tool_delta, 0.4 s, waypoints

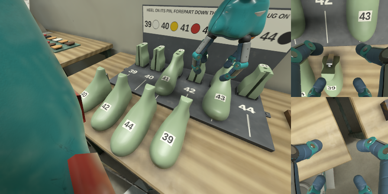R 443 86 -142, 25 95 19, -14 23 -96, 65, tips 0 -40 123, 39 0 123, 0 39 123, -39 0 123. L 167 122 240, 7 99 11, 98 -9 19, 62, tips 0 38 123, 38 0 123, 0 -38 123, -38 0 123. Base. Head 51 43. Camera 312, 0 68 73, 100 0 0

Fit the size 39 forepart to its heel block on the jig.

R500500500499500499501t500500500i500500500m500500500r500500500 L461424525499501502501t500501500i500500500m500501500r500500500 B501500500 E497500
